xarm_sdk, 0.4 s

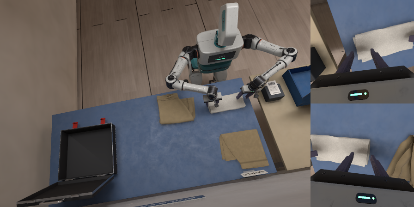R 454 -128 56, 0 15 -99, -5 -99 -15, 67. L 443 116 56, 0 -14 -99, -5 -99 14, 66. Base. Camera 971 -492 1556, -38 -5 -92, 15 98 -12
right.set_servo_cartesian([453.9, -127.8, 56.4, -171.6, 0.3, -3.0])
right.set_gripper_position(443)
left.set_servo_cartesian([442.9, 115.6, 56.0, 171.7, -0.6, -3.0])
left.set_gripper_position(440)
base.move(0.0, 0.0, 0.0)

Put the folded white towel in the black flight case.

right.set_servo_cartesian([454.9, -127.9, 33.2, -171.7, -0.2, 0.5])
left.set_servo_cartesian([443.7, 114.8, 34.0, 171.3, 0.0, 0.5])
